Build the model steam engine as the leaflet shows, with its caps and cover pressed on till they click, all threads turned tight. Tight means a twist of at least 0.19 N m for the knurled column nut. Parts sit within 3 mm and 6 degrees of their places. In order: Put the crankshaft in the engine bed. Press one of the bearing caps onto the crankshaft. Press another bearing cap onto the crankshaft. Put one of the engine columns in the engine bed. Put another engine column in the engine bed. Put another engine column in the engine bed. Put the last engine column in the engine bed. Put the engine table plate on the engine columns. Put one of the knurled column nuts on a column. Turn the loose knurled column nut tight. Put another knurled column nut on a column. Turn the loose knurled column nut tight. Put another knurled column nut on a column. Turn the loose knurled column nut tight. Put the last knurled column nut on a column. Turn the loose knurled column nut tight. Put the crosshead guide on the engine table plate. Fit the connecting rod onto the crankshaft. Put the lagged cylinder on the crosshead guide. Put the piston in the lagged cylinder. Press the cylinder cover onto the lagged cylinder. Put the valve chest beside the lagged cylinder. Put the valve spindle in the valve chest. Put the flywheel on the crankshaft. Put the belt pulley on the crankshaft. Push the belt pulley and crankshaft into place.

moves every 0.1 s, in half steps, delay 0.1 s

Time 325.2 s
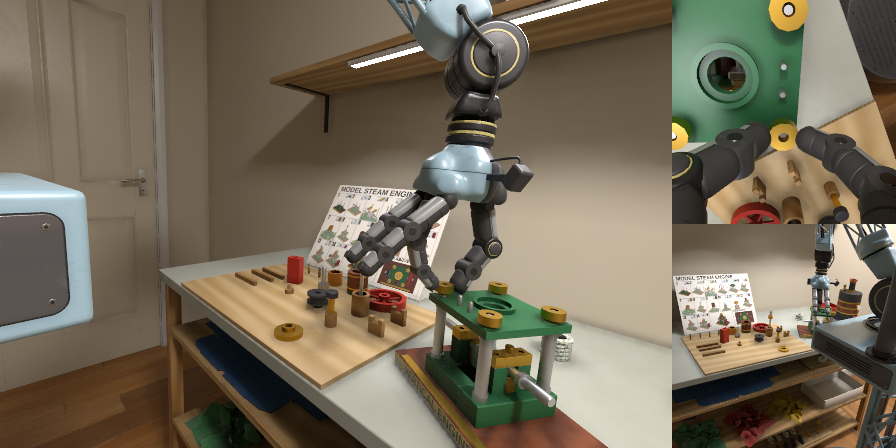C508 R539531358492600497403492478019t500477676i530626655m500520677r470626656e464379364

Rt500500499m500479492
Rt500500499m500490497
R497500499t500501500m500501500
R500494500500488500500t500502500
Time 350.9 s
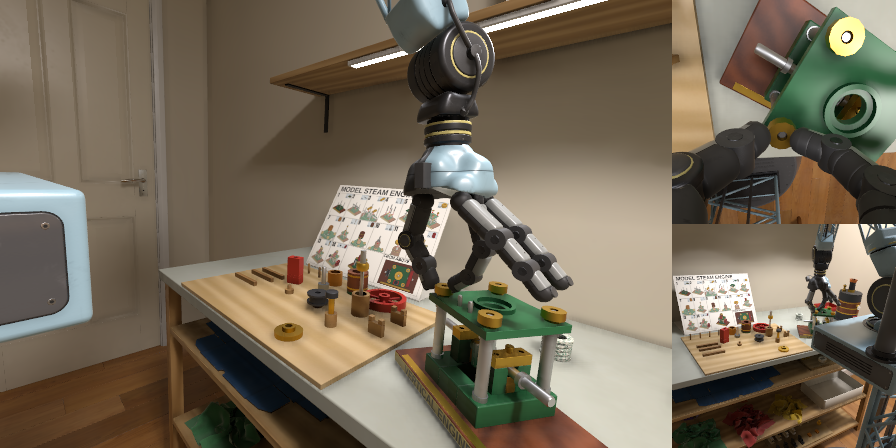C508 R539531358506600493559491420014t500477677i530626656m500514674r470626655e466370348

R501504502501606502500
R501504502501608502500
R500504500500608500500
R500504500500608500500
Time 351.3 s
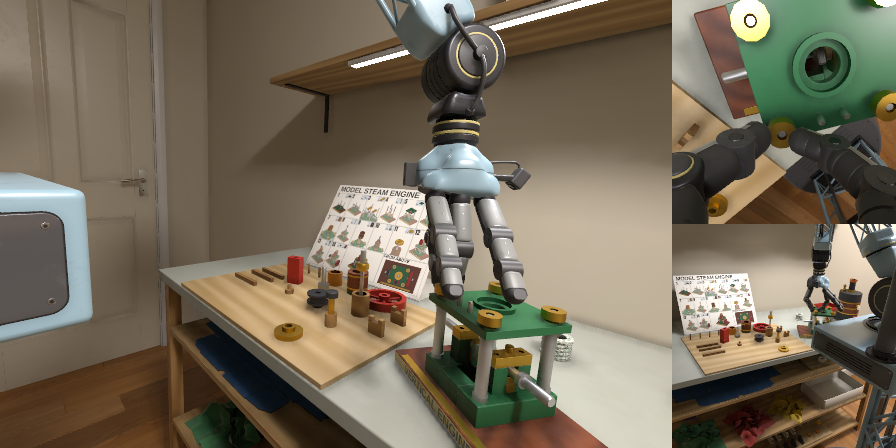C508 R539531358499600491486491401013t500478677i530626656m500514674r470626655e463375359

R500504500500610500500
R500506500500610500500e498526537
R500506500500596500500
R500506500500580500500t500499499
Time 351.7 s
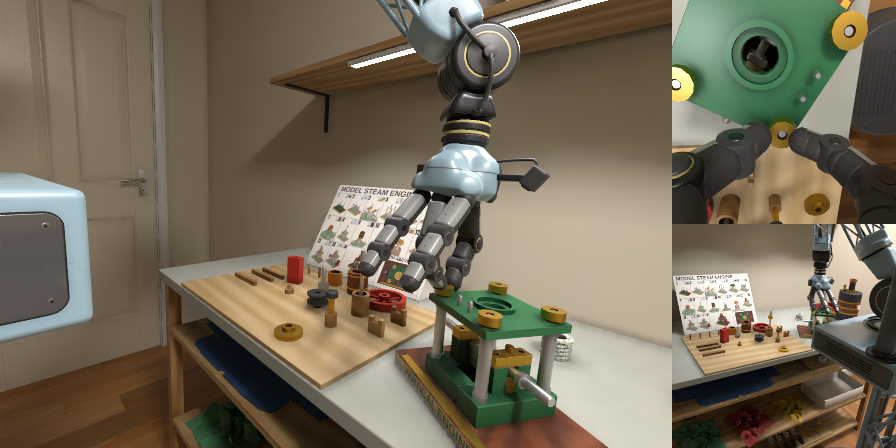C508 R539531358493600494419491442013t500478677i530626656m500514674r470626655e461381368

R500506500500550500500t500499498
hold
R503506501502504499500t500503497
Rt500506497
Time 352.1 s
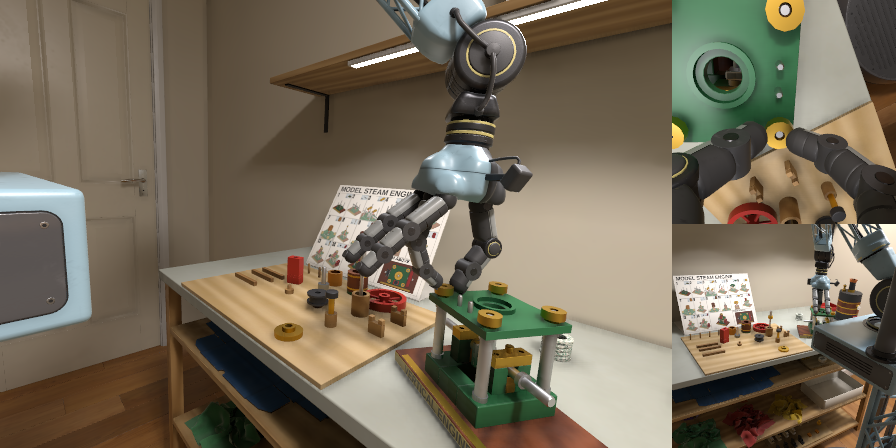C508 R538531358491600497403491477014t500474676i530626656m500512674r470626655e461383371

Rt500509498
Rt500509499m500488495
Rt500503500m500495498
R503504501t500499500m500499500
R501498502499492498500t500498500m500499500
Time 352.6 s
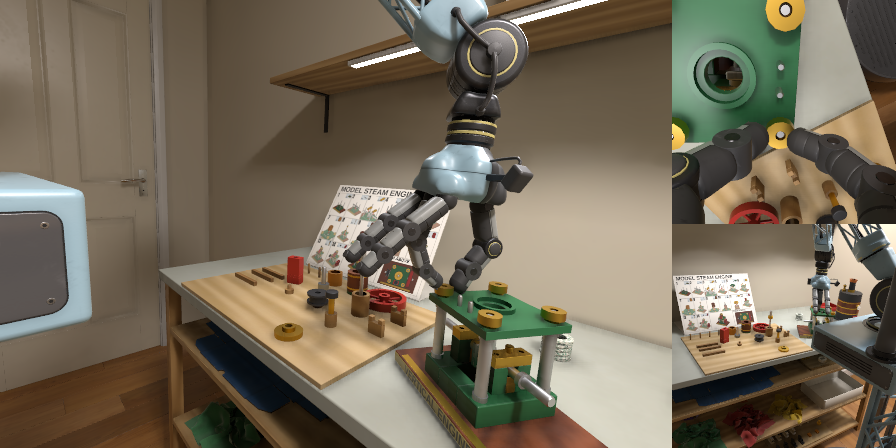C508 R539531358491600498403491477014t500476676i530626656m500513674r470626655e461383371

R501488502500478500500t500497500m500500499
R500488500500456500500m500501499
R502492499500436500500t500498500
R500498500500414500500m500508503r500499501
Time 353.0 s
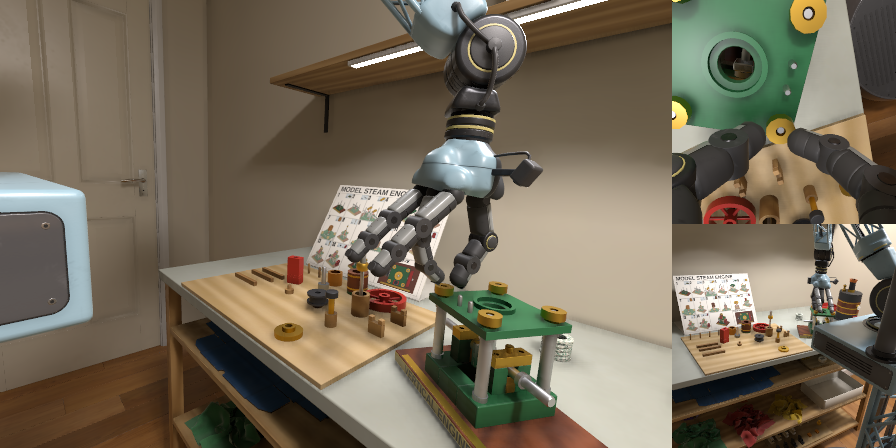C508 R539530358492600496411491455017t500473676i530626656m500513673r470626655e460381369

R498500501500398500500i500499501m500510504
R500498500500392500500m500509504
R500498500500392500500m500506502
R498500501502394499500
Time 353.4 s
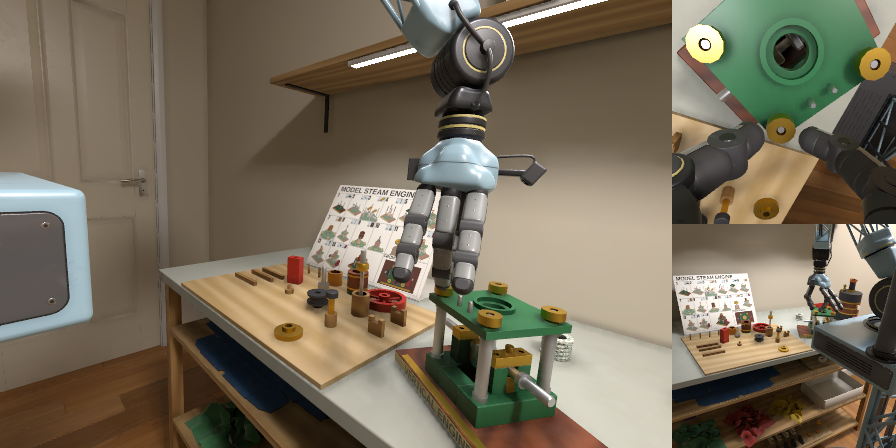C508 R539529358497600491466491406028t500472676i530625656m500523677r470625656e462377361

R498500501502394499500
R500498500500394500500m500502500
R500498500499396498500
R497500499500400500500
